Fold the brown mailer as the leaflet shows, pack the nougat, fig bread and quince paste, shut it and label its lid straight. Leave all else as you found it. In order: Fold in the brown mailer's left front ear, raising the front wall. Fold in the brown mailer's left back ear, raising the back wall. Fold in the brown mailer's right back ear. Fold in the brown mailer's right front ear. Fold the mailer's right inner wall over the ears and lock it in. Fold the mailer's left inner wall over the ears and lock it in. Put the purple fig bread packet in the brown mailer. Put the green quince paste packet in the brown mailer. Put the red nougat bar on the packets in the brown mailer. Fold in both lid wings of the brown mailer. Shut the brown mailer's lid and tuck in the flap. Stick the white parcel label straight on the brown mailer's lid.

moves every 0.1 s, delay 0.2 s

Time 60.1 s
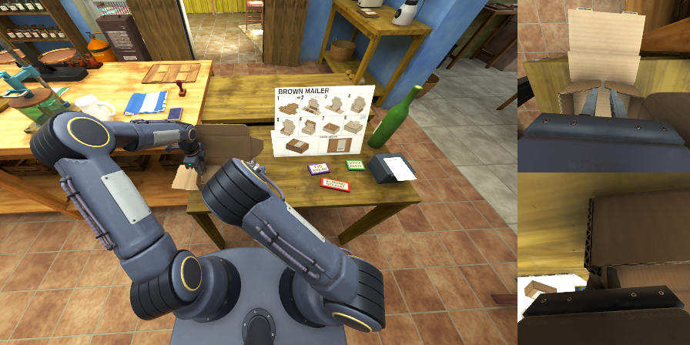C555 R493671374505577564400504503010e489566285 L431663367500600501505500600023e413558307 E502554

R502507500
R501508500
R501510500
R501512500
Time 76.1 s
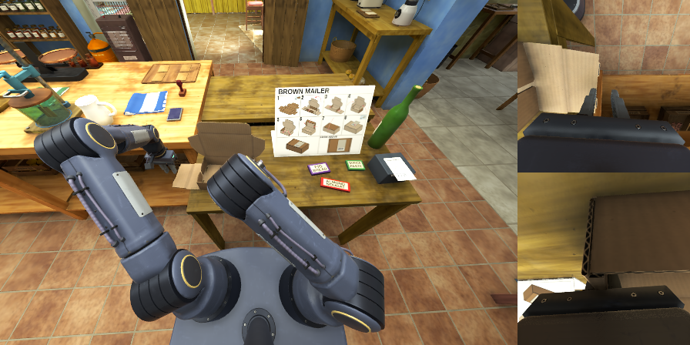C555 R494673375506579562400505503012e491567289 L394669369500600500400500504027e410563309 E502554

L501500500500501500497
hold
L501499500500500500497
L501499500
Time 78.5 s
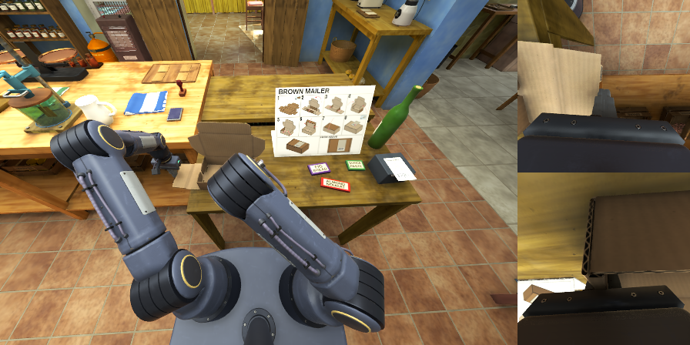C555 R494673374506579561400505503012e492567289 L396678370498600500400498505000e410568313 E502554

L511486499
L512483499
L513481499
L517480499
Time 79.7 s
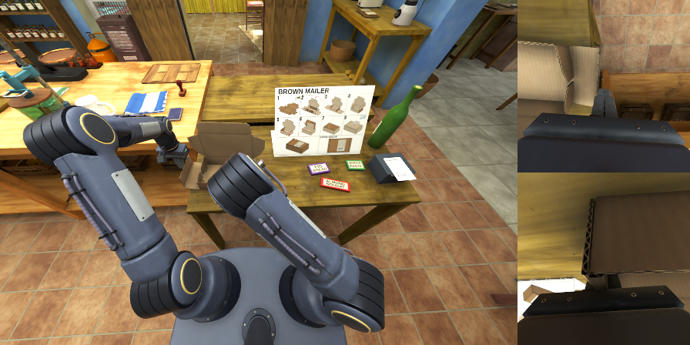C555 R494673375506579561400505503012e491567289 L412658369500600501400500505000e417555305 E502554

L533493498499500500540
L530502498500501500540e506499502
L523511498500501500540e504503505
L514517499500500499540
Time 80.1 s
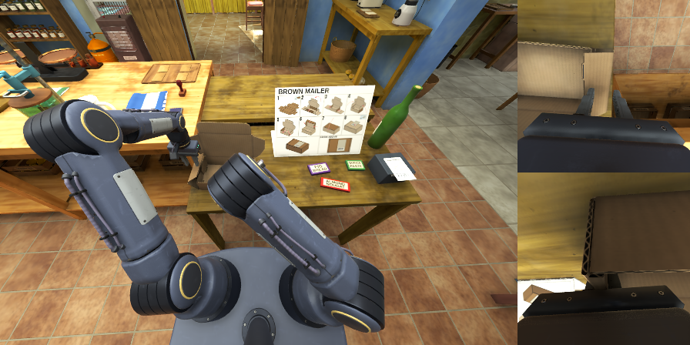C555 R494673375506579561400505503012e491567289 L426653368499600500400499505040e423551304 E502554

L508519500500500499540
L503518500500500500533
L502517500500500501509
L502517500
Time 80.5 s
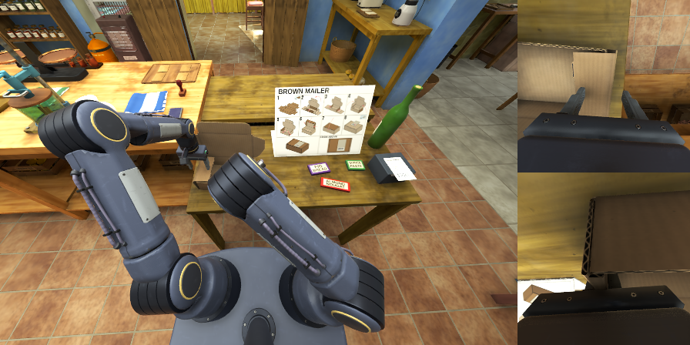C555 R494673375506579561400505503012e491567289 L431660368500600500400500505076e424552307 E502554

L502516500500500502476
L501514500500500503500
L501513500500500503472
L500511500500500503500
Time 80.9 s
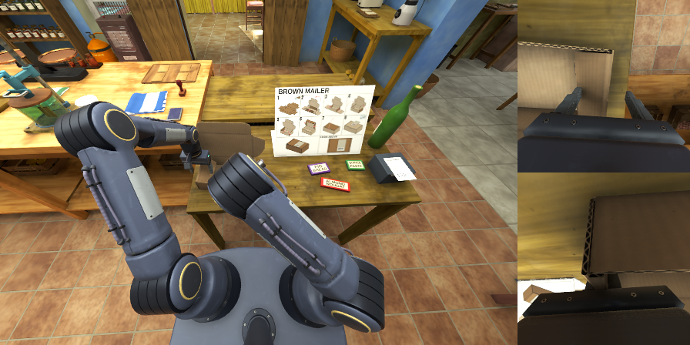C555 R494673375506579561400505503012e491567289 L432667368498600500400498505075e425555310 E502554

L501509500500500502488
L502507500500500502500
L501505500500500503486
hold
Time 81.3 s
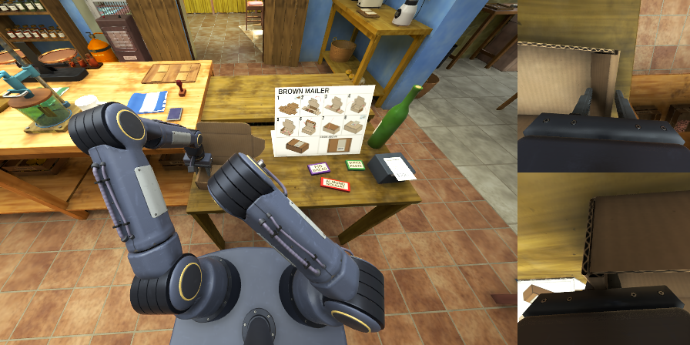C555 R494673375506579561400505503012e491567289 L432671368495600500400495505042e427557313 E502554

L496502500500500501469
L495502500
L494502500
hold
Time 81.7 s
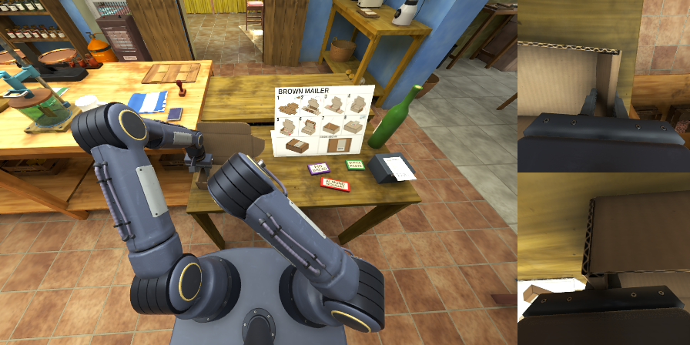C555 R494673375506579561400505503012e491567289 L433672368496600500400496505022e428558314 E502554

hold
hold
L499505499501500510500
L498506499501500515500
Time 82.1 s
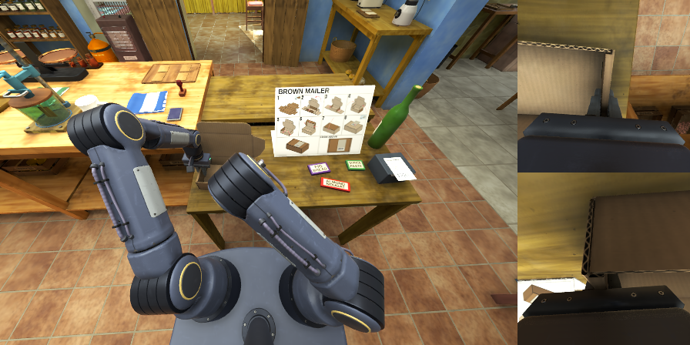C555 R494673375506579561400505503012e491567289 L432672368497600500400497505010e426558313 E502554

L497507499501501518500
L497508500501501519500
L497509500501500518500
L496509500501500517500
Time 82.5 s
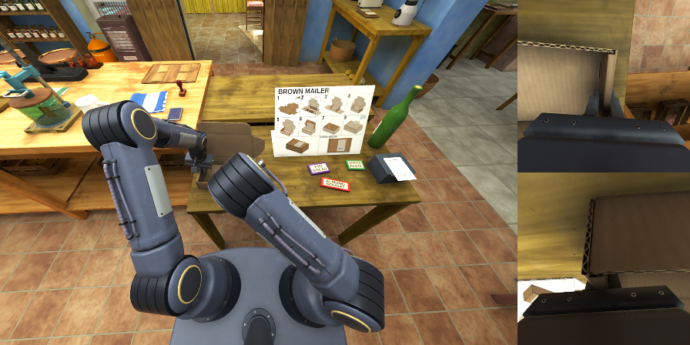C555 R494673375506579561400505503012e491567289 L431672368483599501402483505017e433557315 E502554

L497508500501501514500
L498508499500501510513
hold
hold
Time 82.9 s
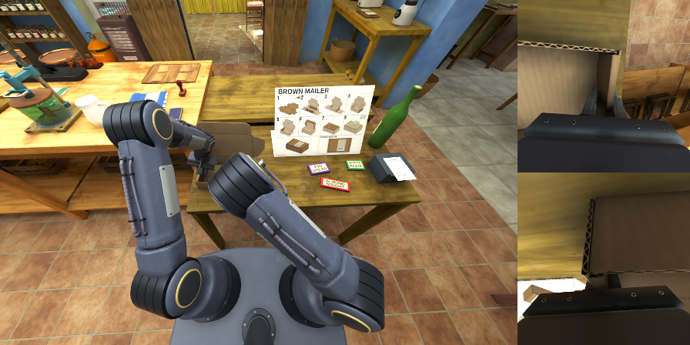C555 R494673375506579561400505503012e491567290 L430672369472596502404472505022e441557317 E502554

hold
hold
hold
hold
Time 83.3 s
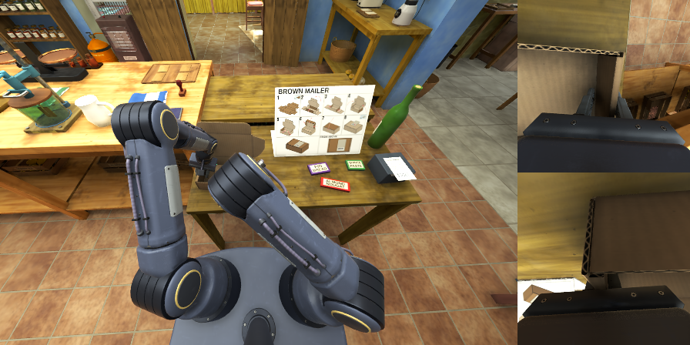C555 R494673375506579561400505503012e491567289 L429673368467595502406467505034e443558318 E502554

R503511501504501497522 L501497501500499493500
R502510501 L502490501500499485500
R502508501 L503481501500499482500
R502506501 L504474500499500483500
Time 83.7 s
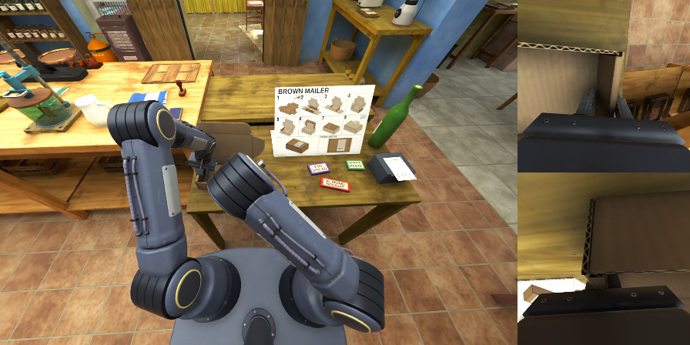C555 R494673374506579561400505503012e491567289 L430672368474596501404474504034e442557317 E502554

R502504501 L504467500499500485500
R502501501 L502465499500500489500
R501499500 L493477500
R501495498502501500500 L484493500
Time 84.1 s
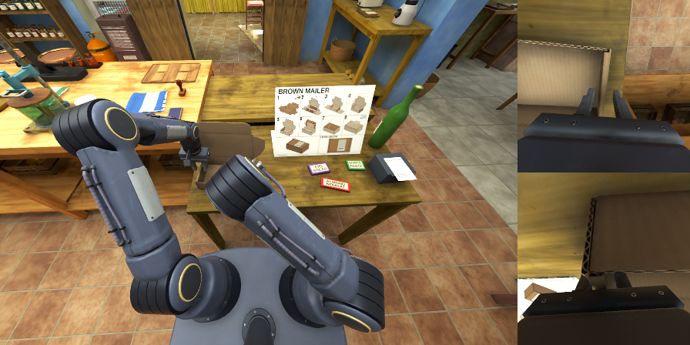C555 R494673374507578562400507503034e491567288 L431660368497600500400497504034e428553309 E502554

R500482490494501502500 L488506500
R500467482487501504500 L496512499500500500500
R503459480484501505500 L501515499
R507462481484502506500 L501516498
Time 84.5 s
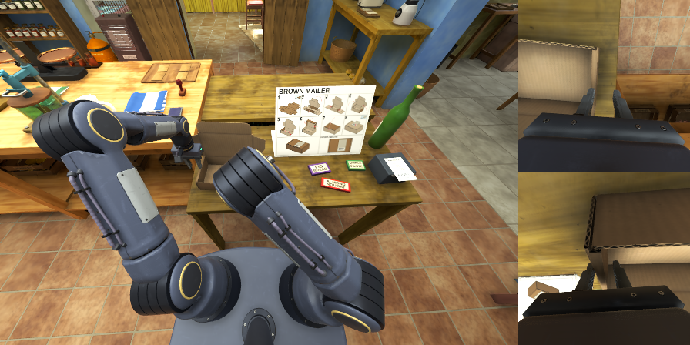C555 R494667371507582557400505504034e495562287 L427659368500600500400500504034e424552305 E502554

R517477487488508506500 L500517498
R530490493492514505500
R536499496494517504500e524494504
R539500497495518504540e524495505 L499515498499501501500
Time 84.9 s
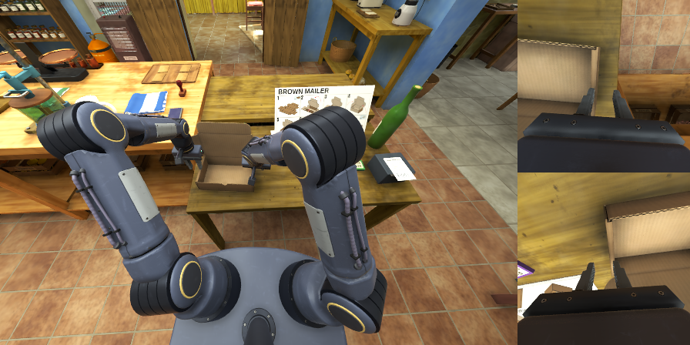C555 R499655365503592539401498513034e521546293 L426660369501600501400501504034e422553307 E502554

R541502499495518504540e522497505 L499507498500508501500
R543502501495518504540 L500497498502515500500
R540502503495518504540 L500486497503519499500
R536502504496518504536 L499476498503519499500
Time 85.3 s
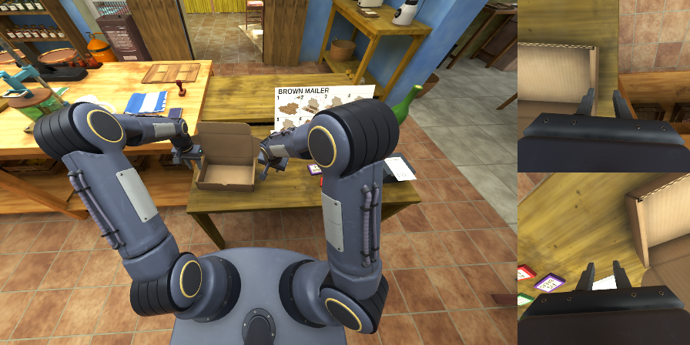C555 R517655364507595530408494539035e531543294 L426659368503600501401502512034e421553306 E502554

R536503506496518504500 L499475498503519499500
R538505509495518504500 L499479499503519498500
R539506510495517504500 L498480499502519497500
R538505510495517503500 L497478500502518497500
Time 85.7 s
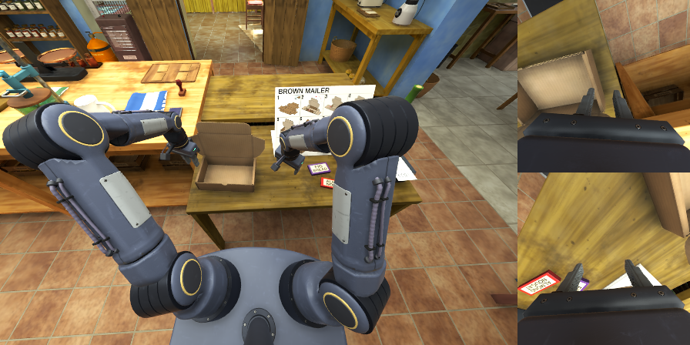C555 R533656366508597521423492563078e540544298 L426651368506600504408504540034e418550300 E502554

R538504509496518503500 L497477499503518497500
R538505509496518504500 L498477499503518498500
R538505509496518504500 L498478499502518498500
R539505510495518504500 L498479501502519497500
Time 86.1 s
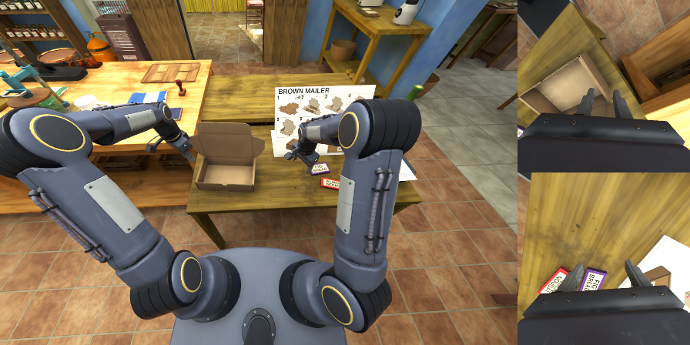C555 R550659371507599512443494582078e547548304 L424641368512599505423506564034e415548295 E502554

R537505509495517504500 L498482503502519497500
R535505509496517504500 L498483505503518497500
R531510507497515503500 L499485509503518497500
R525513505498511502500 L500487513502519497500
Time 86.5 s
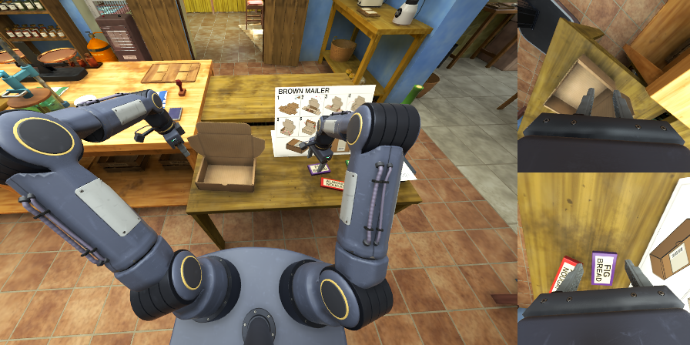C555 R566661376503600503467498594078e555554310 L423633369517598505445506583034e413548292 E502554

R514509503499505501500 L501491516502518498500
L501493519503519498500
R500500499500500500500 L501494520503519497500
L501494520502518497500
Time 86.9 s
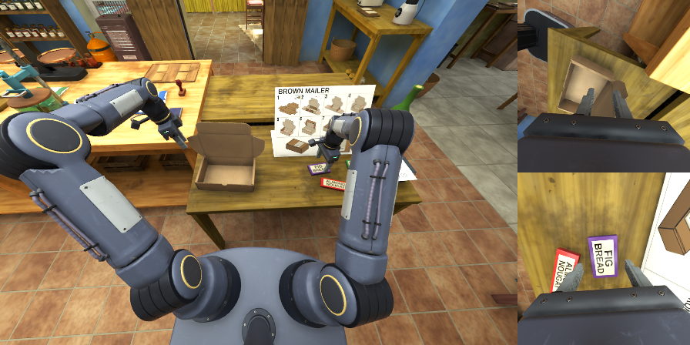C555 R575665378500600500480500598078e560561315 L423628375522598503470504595034e411552296 E502554

L502494520502518497500
L502494519503517498500
L501497511502510499500
hold
